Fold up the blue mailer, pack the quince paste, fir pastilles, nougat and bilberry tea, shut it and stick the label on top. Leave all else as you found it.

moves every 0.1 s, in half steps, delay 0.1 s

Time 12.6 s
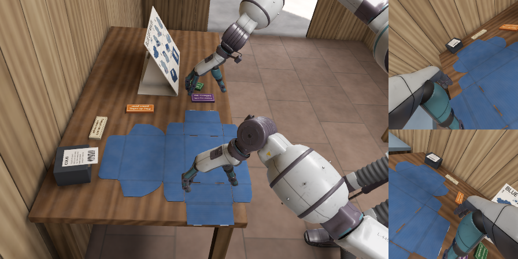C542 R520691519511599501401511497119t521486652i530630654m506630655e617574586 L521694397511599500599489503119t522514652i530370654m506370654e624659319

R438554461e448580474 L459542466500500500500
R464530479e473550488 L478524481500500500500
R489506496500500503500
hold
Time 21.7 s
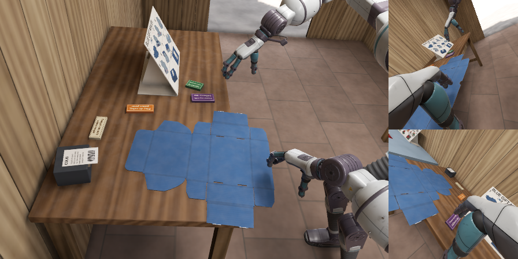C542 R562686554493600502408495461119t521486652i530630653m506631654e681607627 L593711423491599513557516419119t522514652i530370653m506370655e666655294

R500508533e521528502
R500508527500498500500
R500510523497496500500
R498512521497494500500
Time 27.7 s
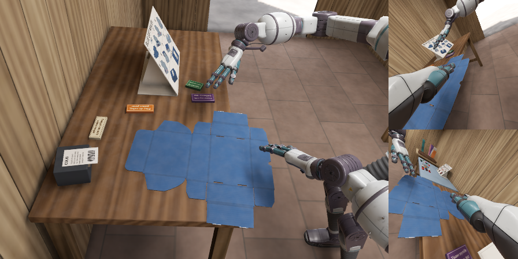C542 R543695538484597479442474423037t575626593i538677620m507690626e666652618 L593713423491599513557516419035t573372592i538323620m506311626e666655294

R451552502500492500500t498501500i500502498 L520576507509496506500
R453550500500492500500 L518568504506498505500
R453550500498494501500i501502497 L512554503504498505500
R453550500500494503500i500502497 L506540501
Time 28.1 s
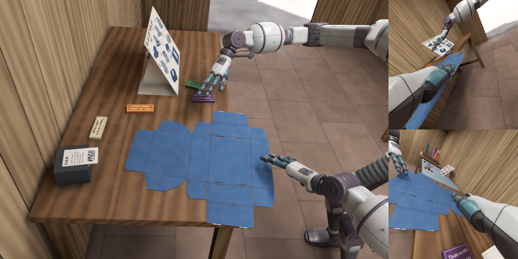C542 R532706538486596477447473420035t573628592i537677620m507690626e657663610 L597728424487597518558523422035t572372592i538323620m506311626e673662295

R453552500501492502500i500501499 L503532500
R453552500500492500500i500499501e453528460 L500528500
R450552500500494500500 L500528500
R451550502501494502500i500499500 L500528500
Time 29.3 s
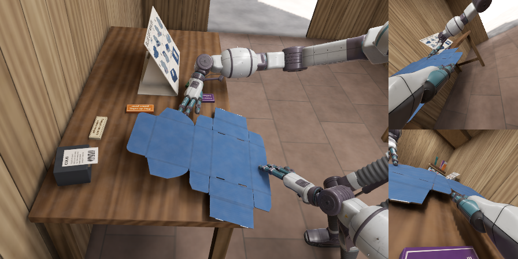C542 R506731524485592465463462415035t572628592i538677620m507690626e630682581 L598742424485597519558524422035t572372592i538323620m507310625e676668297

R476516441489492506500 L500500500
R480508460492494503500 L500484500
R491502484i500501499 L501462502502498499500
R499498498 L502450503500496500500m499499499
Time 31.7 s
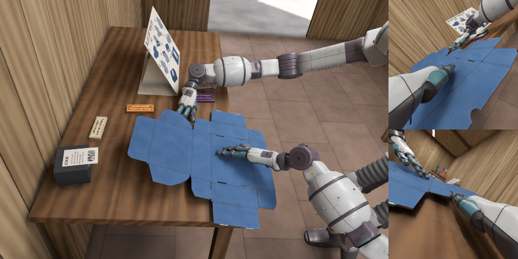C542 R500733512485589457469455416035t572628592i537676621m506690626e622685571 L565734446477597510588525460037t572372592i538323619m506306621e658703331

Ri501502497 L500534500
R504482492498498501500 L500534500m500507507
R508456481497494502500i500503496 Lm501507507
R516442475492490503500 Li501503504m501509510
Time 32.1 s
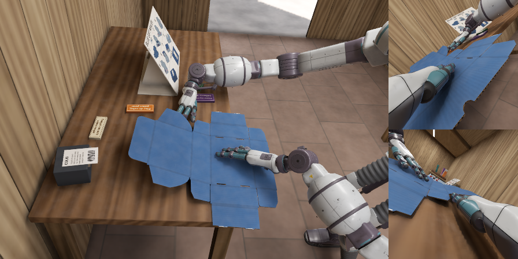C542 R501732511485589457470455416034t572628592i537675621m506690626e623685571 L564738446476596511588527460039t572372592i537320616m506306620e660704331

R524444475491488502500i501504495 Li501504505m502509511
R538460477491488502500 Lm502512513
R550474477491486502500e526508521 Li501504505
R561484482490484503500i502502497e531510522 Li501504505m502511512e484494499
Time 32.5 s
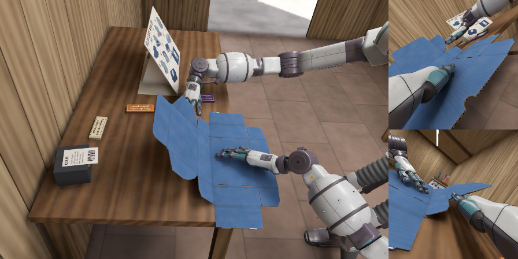C542 R506721506486587452477450417035t572628592i536678619m506690626e625685574 L564738446475596511588528461037t572372592i537321617m505308622e661704331

R562486486490484503500e533512520 L503514500i501504505m502509511
R562488489491486502500i503501499
R563490490493490500500 Li500503503m502508509
R565492494497494500500i503501500 Lm503510511
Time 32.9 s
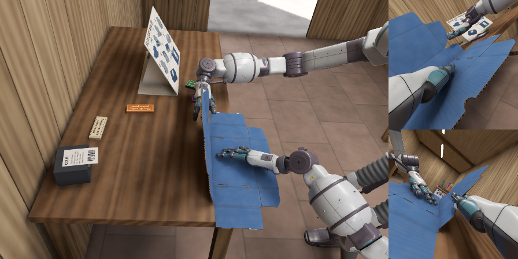C542 R520717502490583445486444418036t572628592i536679616m506690626e632687579 L564737446474596512588529461036t572372592i538322619m506309623e661704331

R566496495503496500500i503500501
R566502498509498498500i503499501e546490545 Li500504504m503510511
R566508501513498498500i503500500e543480548 Lm503511512
R564516505516498498500
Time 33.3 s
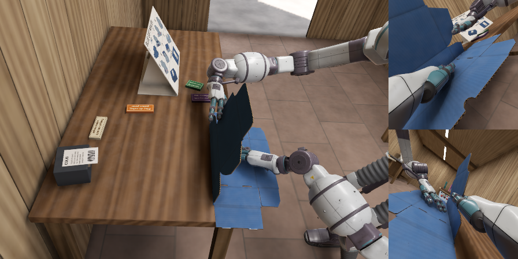C542 R534716501492584446487446417036t572628592i538679617m506690626e643688587 L564737446474596512588529461036t572372592i538322619m506309624e661704331

R559520506519498498500i503500499
R525510504509498498500 Li500503504
R475492504491498502500 Lm503511512
R444486515484498502500i501497503 Lm503512512
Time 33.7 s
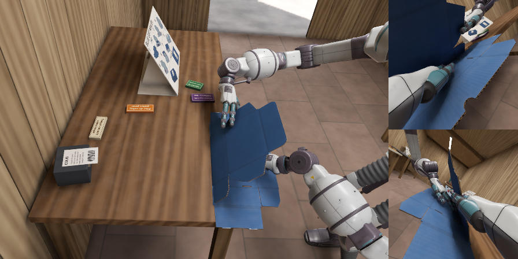C542 R545719503493589456487455412037t572628592i539680616m506690626e650684594 L564737446474596512588529461035t572372592i538323620m506309625e661704331

R438490527484498502500
R440494540487500502500
R447500550491500502500i499498503m501500500e470496483 Li499503503m502512512
R460500563494500502500i499497503e476486495
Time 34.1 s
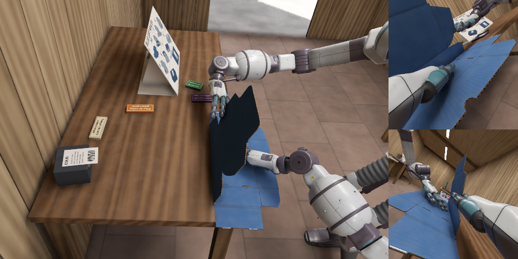C542 R533716507492583445488445418035t572628592i539677619m506690626e644688587 L564737446473596512587529461035t572372592i538323620m506310625e661704331

R475502574 Li499502502
R483502580i500499501
R485502584502500499500i500502499 L503516500
R496490578503504498500i499502498 L503498500m503512513
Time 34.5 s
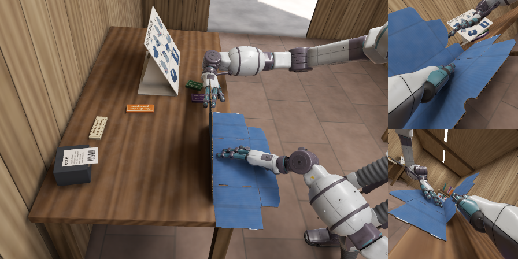C542 R527716523492581442489442419034t572628592i538675621m507690626e640685587 L564737446473596512587529461035t572372592i538323620m506310625e661704331

R513472570504510495500e529472546 L503474500
R530464543507520492500i500501499 L502454496i500501501
R542468509509528488500 L502442489i500498498m501510509
R548472484510532487500 L495440466498502494500m499499498e476456468
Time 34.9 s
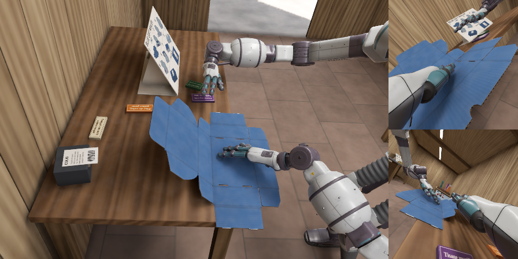C542 R529711537490583445480445419035t572628592i537677620m507690626e646680596 L565732446476597511588526461029t572372592i537325622m509320636e658702330

R548474477510534487500 L492448439500502493500m498490490e490440443
R546474475509534488500 L486452421502502493500m498490490e504432432
R548476477506534488500 L486456418504502492500m499492492e513430430
R549474478506534488500 L488456417504502492500m499496496e515426434
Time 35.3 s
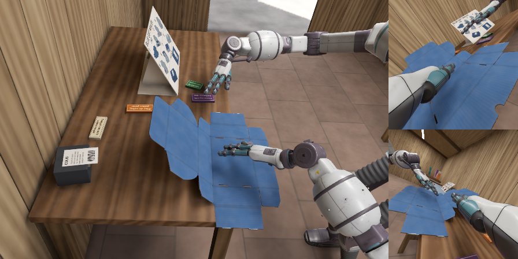C542 R539706534487589456455455423036t572628592i538677619m507690626e662671609 L563720434480597511589523460033t572372592i537323620m507314630e656691320

R548476477509534488500 L488458417502502493500e519426436
R546478475509534488500 L485458416502502493500e521426442
R545476476507532490500 L484460419502502493500e522426446
R546476478507530490500 L486460421502502493500
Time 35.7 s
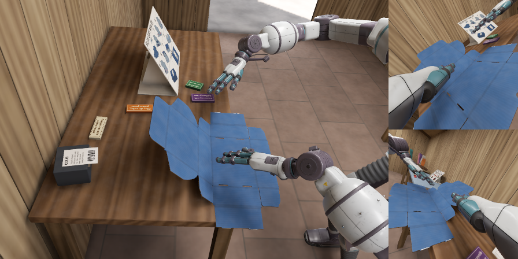C542 R549701529485593466432465435036t572628592i538677619m507690626e672653619 L560710416485598513589519458035t572372592i537323620m506310626e660675306

R544476479507530490500e524466515 L487460422502502493500
R543476478508532487500e518488507 L487458420504502495500
R545478476508532487500e512496503 L486458418504502495500
R542474479509534488500 L485458416502502493500
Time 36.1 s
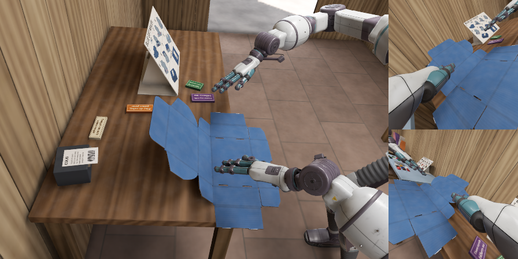C542 R559696525487596474416475452036t572628592i538677619m507690626e677645623 L558701399489598516589517457035t572372592i537323620m506310626e665659296

R544476479510534487500 L485458416502502493500
R532480483509526488500 L489466436
R514490492 L494484469
R502498499502502499500 L498498494500500497500
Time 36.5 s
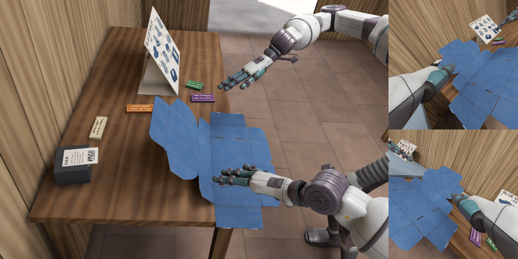C542 R567691521490598483405485472036t572628592i538677619m507690626e677646622 L555692382493598517589514456035t572372592i537323620m506310626e671647290

hold
hold
Lt504502501i500502502m500501500
Lt522522513i498512512m500508507
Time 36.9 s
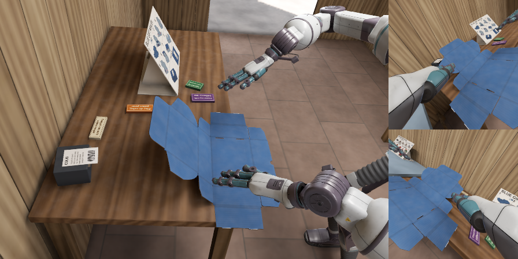C542 R568691521490598484405486473036t572628592i538677619m507690626e676646622 L555692382494598518589513456035t572372592i537323620m506310626e671646290

Lt526557536i495526523m500527520
Lt501591553i494537527m500545525
Lt449609550i495536522m500541517
Lt431587528i497522512m500531509
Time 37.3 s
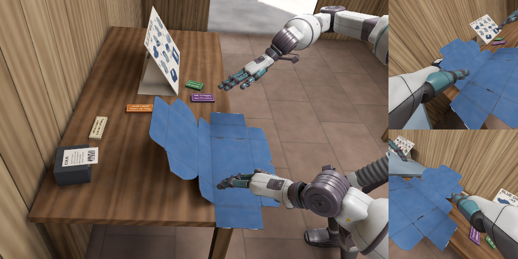C542 R568691521490598484405486473036t572628592i538677619m507690626e676646622 L555692382494598518589513456060t598423626i533347642m506337646e671646290

Lt442552506i499510504m500516503
Lt473524496
Lt488509497
Rt504498501i499498503m500499501 Li500497499
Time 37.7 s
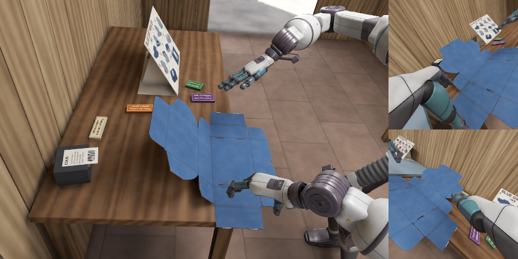C542 R568691521490598484405486473036t572628592i538677619m507690626e676646622 L555692382494598518589513456118t527510653i530373654m506369655e671646290

Rt520480512i497488513m499492508
Rt526445535i495473524m499473520
Rt502411553i494463527m499459523
Rt452391551i495465521m500457518
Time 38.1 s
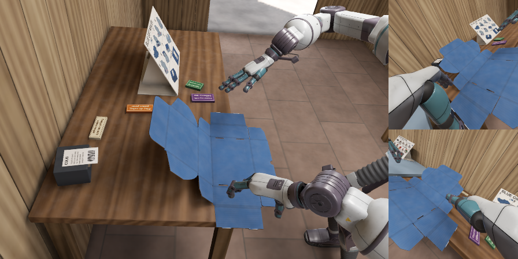C542 R568691521490598484405486473043t591609605i535665633m506679636e676646622 L555692382494598518589513456119t522513652i530373654m506369655e671646290

Rt427408528i497478511m500471510
Rt447448507i499489504m500482503
Rt477475496m500491501
Rt488491497
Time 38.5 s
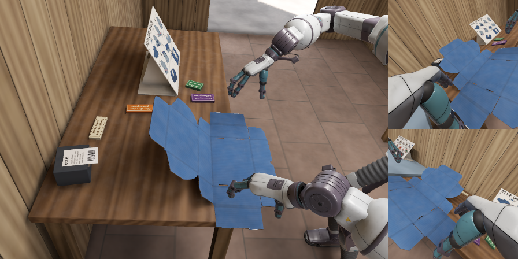C542 R568691521490598484405486472117t533495655i530630653m506635654e676646622 L555692382494598518589513456119t522513652i530372654m506369655e671646290

hold
hold
hold
hold
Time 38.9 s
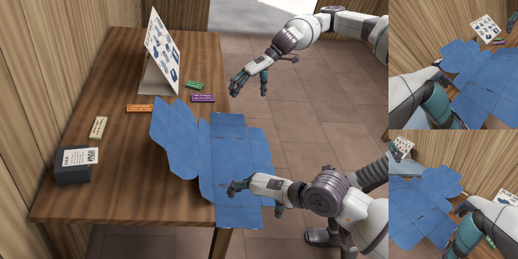C542 R568691521490598484405486473119t522486652i530629653m506630654e676646622 L555692382494598518589513456119t522513652i530372654m506369655e671646290

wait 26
R498502497500498500500t500503501i500499501m500499500 L504504505500498503500
R488506477503486500500t500509501i500491501m500496500 L525520524499490508500
R479510456506472501500t500512501i500488501m500492500 L548536544498484514500
R472514446507464500500t500512500i500487500m500490500 L559544556496480518500
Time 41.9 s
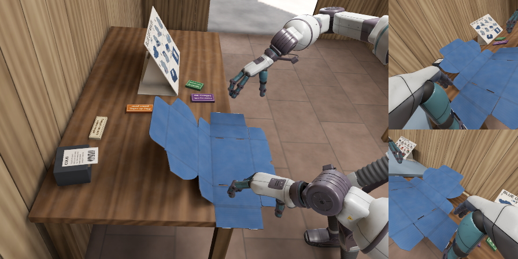C542 R567691519491598484406486468118t522490653i530627654m506629654e674649621 L557694384491598517590516459119t522513652i530372654m506369655e673647290

R471514444507464500500t499511500i500490500m500489500 L559544558496480518500
R471514444507464500500t499511500i500490500m500489500 L558544557497480520500
R472512446507464500500t500511500i500489500m500489500 L558542557497480520500
R472512446507464500500t500511500i500489500m500489500 L553540558498480521500
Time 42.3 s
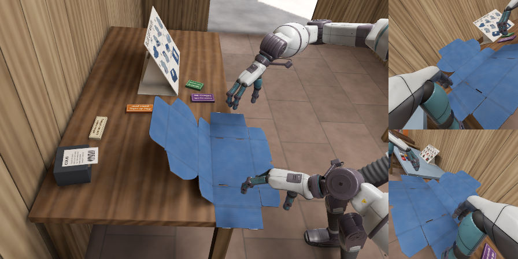C542 R561694507495599488418489444088t521505653i530611655m506616654e661661613 L569703396475596512592527472119t522513652i530372654m506369655e679656291

R472514446506466501500t500505500i500495500m500489500 L547536560500480523500
R472514446506466501500t500504500i500496500m500495500 L534530559498482524500e527616560
R472512446507466500500t500503500m500495500 L525524556499484526500e530612567
R472512446507464500500t500502500i500497500m500499500 L516522555500486527500e537608572
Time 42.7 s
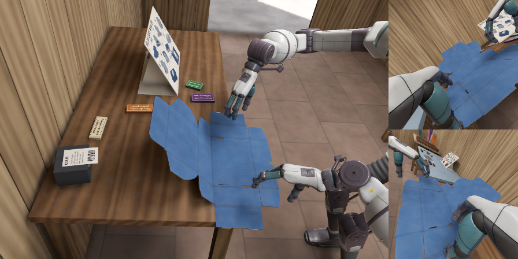C542 R555697496498600492436492423068t521514653i530601654m506603654e646669603 L578710408458591507589542486119t522513652i530372654m506370655e685679301

R474514445507464500500t501513499i500490499m500495499 L514520555502486529500e540602577
R474516442507466500500t500501500i500499500m500498500 L512518556502486529500
R474518439506466498500i500502500 L512518556500488527500
R479526438504472499500 L508516557500490527500
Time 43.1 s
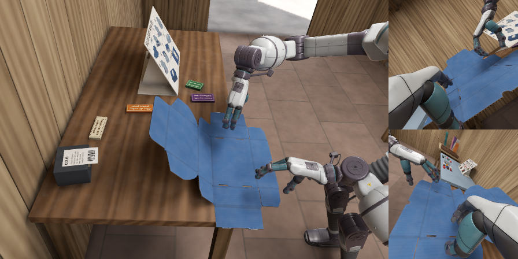C542 R549700484500600497459497409054t522522653i530594654m506599654e632673590 L581714420440580503580560496119t522513652i530372654m506370655e693701318

R485534436503482500500 L502512556501492524500e526562578
R493544438501492502500 L494506555500494520500e508550567
R497544442 L488500551501498514500e496540558
R501544452 L484498549501500512500e488532551
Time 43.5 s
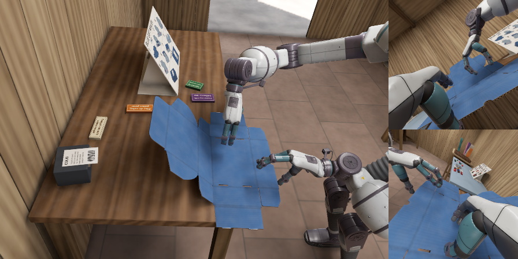C542 R545708470500600500473500404062t521517653i530599654m506600654e622677578 L581716432427568499568573501119t522513652i530372654m506370655e699715335

R501538462500500500500 L483496548498500511500e483528548
R500532477 L483494548498500511500e482526546
R500526493 L483494548500502510500
R500520500 L483492548501502512500
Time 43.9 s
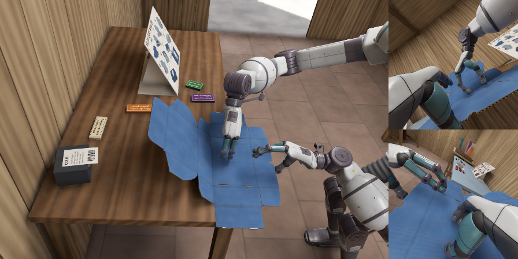C542 R545716462501600500474500404062t521517653i530599654m506600654e620682572 L577714442421562498562579501119t522514652i530372654m506370655e696722346

R501520502 L485490544500500510500
L492480526
R501520502i500501501 L494466509501500502500t502496502e484502509
L494458502t502495502e481500502
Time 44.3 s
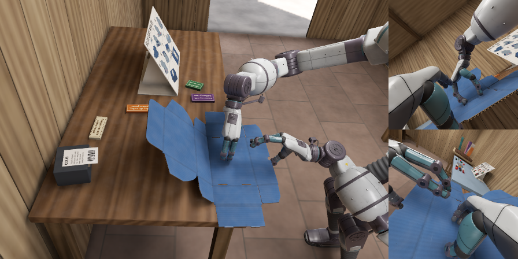C542 R545718462500600500473500404062t521517653i530599654m506599654e621682572 L575711451418557498557582500119t520518650i530372654m506370655e694726354

Rm500500501 L493458500t502493503e481502504
R501520502 L486456501t503491503e478502507
L479458498e472502509
Rt501499501i501502500 L473462498t502492503e469500508
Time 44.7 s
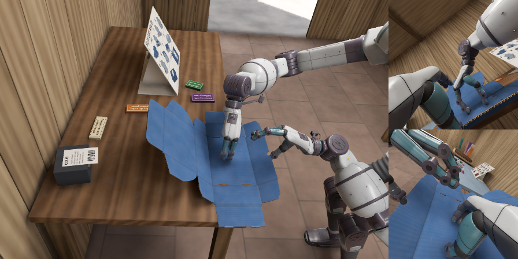C542 R545718461500600499473499404062t521517653i529598655m506599655e621683572 L574703451417556499556583501119t521516651i530372654m506370655e689726355

L472470499e469500508
Ri501503500 L480482500
Rt502499500 L490492500t500492502
L496498501
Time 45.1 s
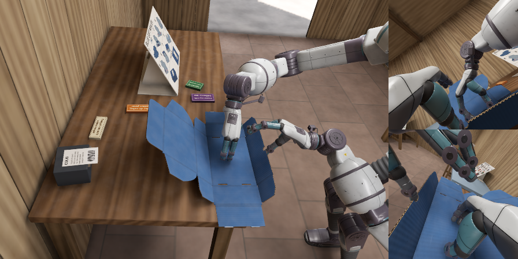C542 R545717461500600500473500404062t521517653i530598655m506599654e621682572 L569696451417556498556583501119t522515651i530372654m506370655e684726357

Rm499500500
Lt500492503
hold
L493498500
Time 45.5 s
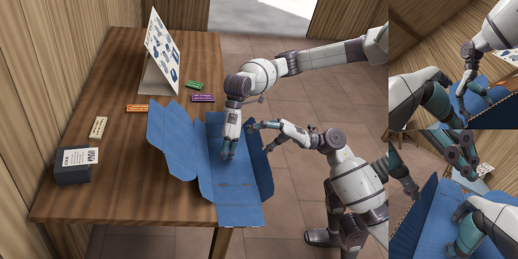C542 R545718461500600499474499404062t521517653i530599654m506599654e621682572 L569696451417556499556583501119t522513652i530372654m506370655e684726357

Ri500503501 L478490501
L464486499t500494502
Rt502499501 L457488500
Ri500504500 L453494500e465496504
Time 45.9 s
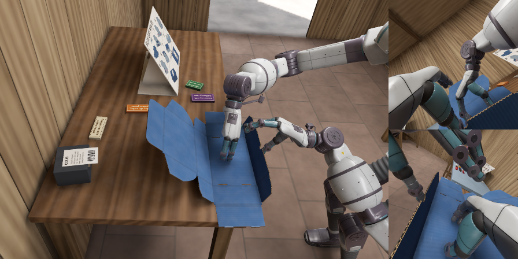C542 R545718461500600499474499404062t521517653i530598655m505599654e621682572 L565694451417556499556583501119t521514652i530372654m506370655e680726358

Rm501500500 L453502500e467494502
L453508500e472496503
Rt502498500 L454516499t502494502e478498504
L468516497
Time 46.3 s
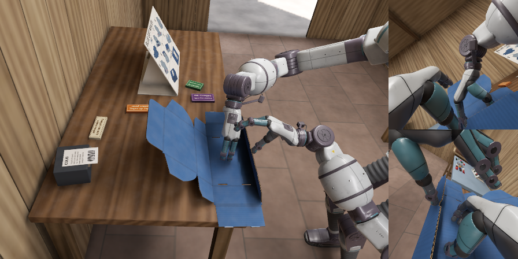C542 R545717461500600500474500404061t521517654i530599655m506599654e621682572 L557694451418557498557582501119t520513652i530372654m506370655e674725360

L505502486t503494502
Rt502498500 L538490474t503495501
L551496462e547490452
Rt502497500 L552508453t499496500i500502500m500503500e553482440
